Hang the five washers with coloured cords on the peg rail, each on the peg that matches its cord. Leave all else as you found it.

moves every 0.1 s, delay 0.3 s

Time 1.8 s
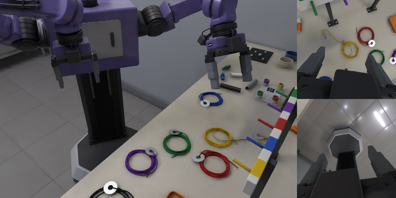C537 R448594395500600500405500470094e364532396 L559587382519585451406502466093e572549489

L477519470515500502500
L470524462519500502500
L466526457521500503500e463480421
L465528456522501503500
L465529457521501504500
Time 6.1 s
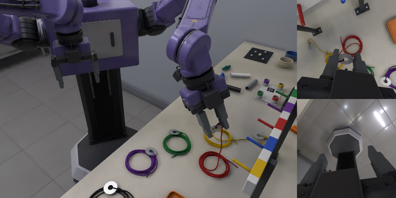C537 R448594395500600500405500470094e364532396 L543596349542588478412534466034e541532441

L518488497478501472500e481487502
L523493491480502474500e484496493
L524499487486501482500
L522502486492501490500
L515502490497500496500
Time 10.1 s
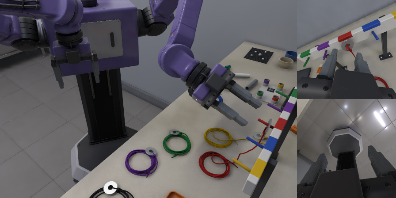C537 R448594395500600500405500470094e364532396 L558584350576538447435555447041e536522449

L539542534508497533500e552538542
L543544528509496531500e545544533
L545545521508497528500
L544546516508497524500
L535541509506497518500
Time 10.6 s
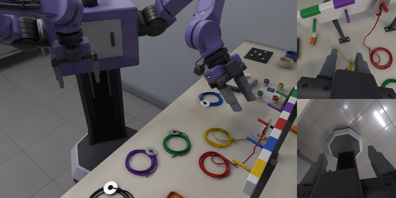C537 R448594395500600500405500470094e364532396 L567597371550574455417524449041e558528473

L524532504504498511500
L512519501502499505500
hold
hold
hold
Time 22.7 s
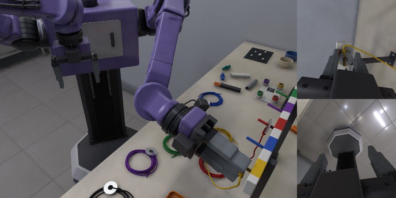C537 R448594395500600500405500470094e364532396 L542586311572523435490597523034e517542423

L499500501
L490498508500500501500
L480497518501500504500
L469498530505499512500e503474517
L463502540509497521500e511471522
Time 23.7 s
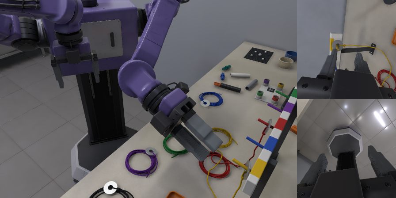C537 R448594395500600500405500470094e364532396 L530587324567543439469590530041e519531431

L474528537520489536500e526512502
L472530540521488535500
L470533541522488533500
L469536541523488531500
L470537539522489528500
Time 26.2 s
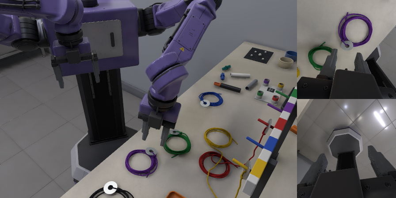C537 R448594395500600500405500470094e364532396 L504617359489599503405488530041e541543433

L496529501
L497525501
L498517501
L499509501
hold
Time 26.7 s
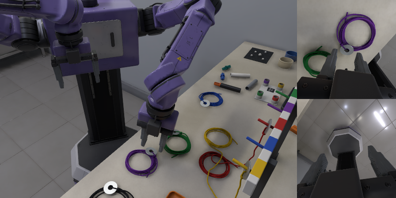C537 R448594395500600500405500470094e364532396 L503625360489599504405488530041e541545431

hold
L500500500
hold
L500500500501500501491
hold
L500498500500500500500
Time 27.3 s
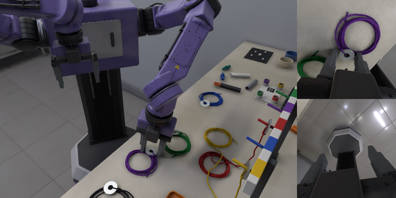C537 R448594395500600500405500470094e364532396 L503630360489599503405488530041e541547430

L503489499499501499500
L507476499497504497500
L517461499494509492500e505481515
L525451500490515487500e507475521
L533448500488521481500e508472525
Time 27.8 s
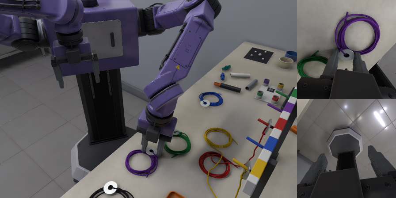C537 R448594395500600500405500470094e364532396 L503629360488599504405488530034e541547430

L537450500487524478500
L539455500488526474500
L540458500489526472500
L540462501491526470500e507483525
L540464502493525469500e508487524
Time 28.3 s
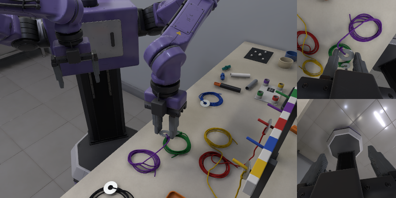C537 R448594395500600500405500470094e364532396 L514609359508599490415512552034e544536440

L539469503494524467500e509490523
L538472503496523465500e508492521
L538477504498522464500
L537481505499520463500
L536486506501518462500
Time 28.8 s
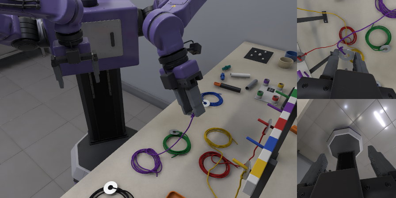C537 R448594395500600500405500470094e364532396 L531592360541585466456551574034e547528451

L535489506502516460500e505499511
L536492506503513460500e505501506
L537494504504511460500e505503502
L541497500504508461500e503504497
L543499495504506464500
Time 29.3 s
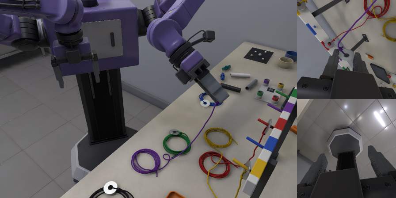C537 R448594395500600500405500470094e364532396 L548584362568552449513560579034e550526459

L539501491503504474500
L531502488502502484500
L518502491
hold
hold
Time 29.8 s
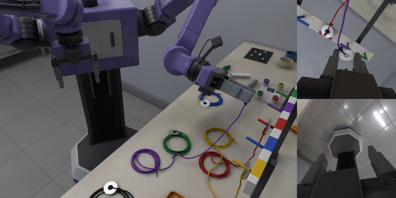C537 R448594395500600500405500470094e364532396 L566582362579514441552536578034e552529458

hold
hold
hold
hold
hold
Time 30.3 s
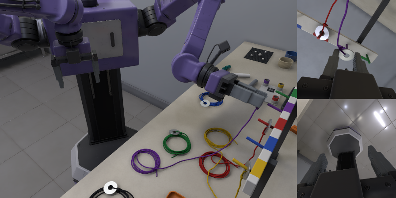C537 R448594395500600500405500470094e364532396 L570583359580509440554532578034e552530456

hold
hold
hold
hold
hold
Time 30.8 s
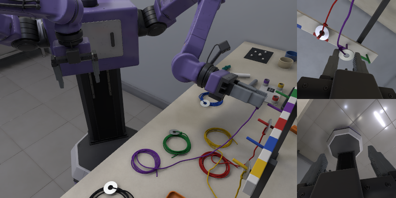C537 R448594395500600500405500470094e364532396 L570583359580509440554532578034e552530456

hold
hold
hold
hold
hold
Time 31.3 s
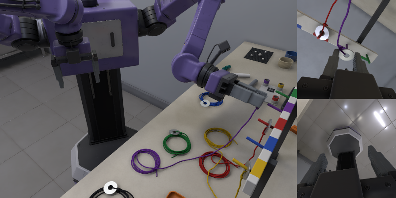C537 R448594395500600500405500470094e364532396 L570583359580509440554532578034e552530456

hold
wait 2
L503501498
L505502496
L508503494
L508503493
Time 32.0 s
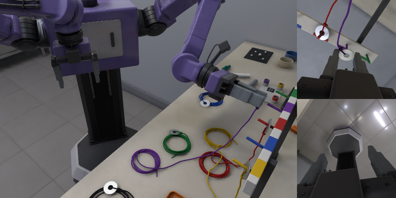C537 R448594395500600500405500470094e364532396 L570583359580509440554532578034e552530456

L510503492
L512502490e503506496
L512503490e504507495
L510504492
L506504495
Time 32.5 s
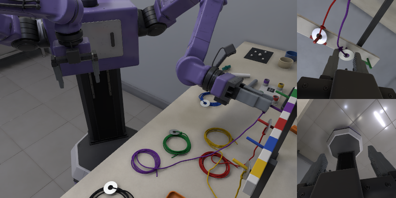C537 R448594395500600500405500470094e364532396 L574584356580509441554532578034e552531455

hold
hold
hold
hold
L500501500500500500507
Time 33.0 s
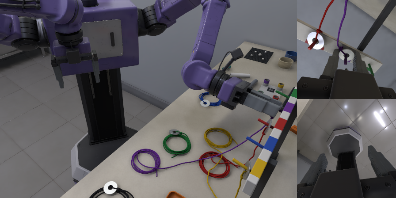C537 R448594395500600500405500470094e364532396 L577585354580509441554533578034e553533453

hold
hold
L500499500
L495498504501500500500
L486497511502500501500
L473497520507501504500
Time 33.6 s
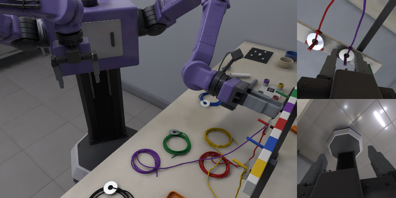C537 R448594395500600500405500470094e364532396 L577586354580509440554532578041e553533453

L460499526515502508500e497484521
L456504526523504512500e498484524
L459509521529507515500e501489523
L466513514532509517500e504494519
L470516510533512519500e508501514
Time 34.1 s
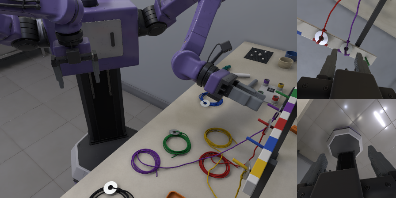C537 R448594395500600500405500470094e364532396 L567585361578521441554527580041e553529457

L471519509533514520500e510506509
L469521511532516521500e512510505
L466523513530517522500e512513501
L463525516529519523500e513516497
L461527517527520524500e513519494
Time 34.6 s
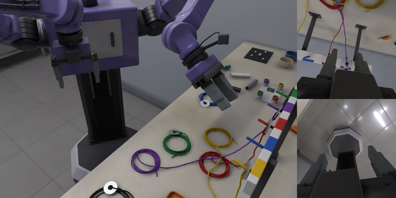C537 R448594395500600500405500470094e364532396 L553592367558566451563503578041e554527465

L459529520525521525500
L458532520523521526500
L459534520520521526500
L464534517516518523500
L472532513511514518500
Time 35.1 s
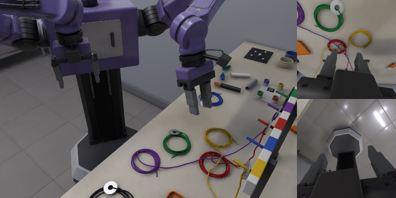C537 R448594395500600500405500470094e364532396 L536603374518595475583500556041e560534464

L482524508507508512500
L492514503503504506500
L497504501
hold
hold
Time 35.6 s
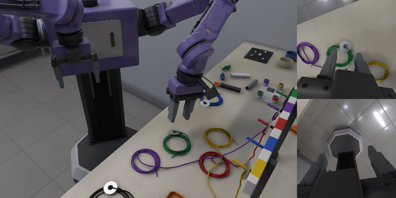C537 R448594395500600500405500470094e364532396 L523617380486599494591515538041e564543459

hold
L499509499
L498518499
L496527500
L495529500
L496525500
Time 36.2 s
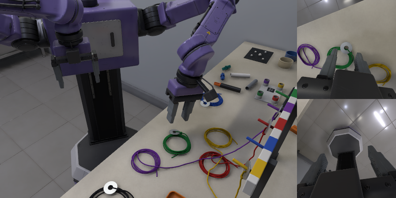C537 R448594395500600500405500470094e364532396 L522618380485599494591516538041e564544458

L497518499e501509494
L499509500
hold
L500501500
hold
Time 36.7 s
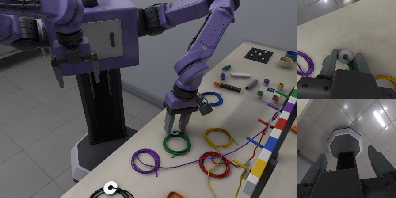C537 R448594395500600500405500470094e364532396 L521629380485599494591516537041e564548455

hold
hold
hold
L500501500500500500491
hold
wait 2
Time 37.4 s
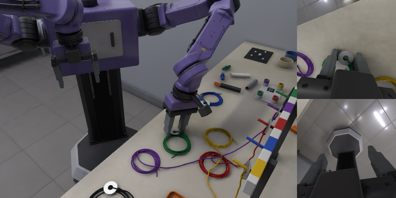C537 R448594395500600500405500470094e364532396 L520629380485599494591516538041e564549454

L502495500500501499500
L505484501499502498500
L511469500496506494500
L519455500493511489500
L527449499491517482500
L532448497490521477500
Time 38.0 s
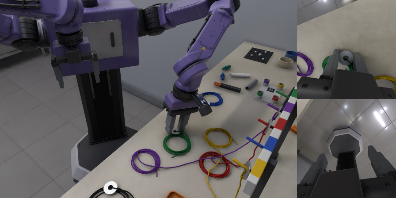C537 R448594395500600500405500470094e364532396 L521628380487599494592515537034e564548455

L534452496491524473500e499485517
L535456495492525470500e500489516
L536460496494525468500
L536463497495524467500
L535466497497524466500
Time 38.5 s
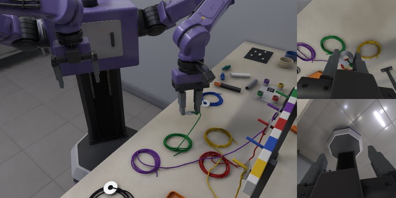C537 R448594395500600500405500470094e364532396 L532607379510598481599492512034e564540464

L534470498499523464500
L534474499501522463500
L533479500503520462500e505504509
L532483501504518461500e506507508
L531487502506516461500e506508506
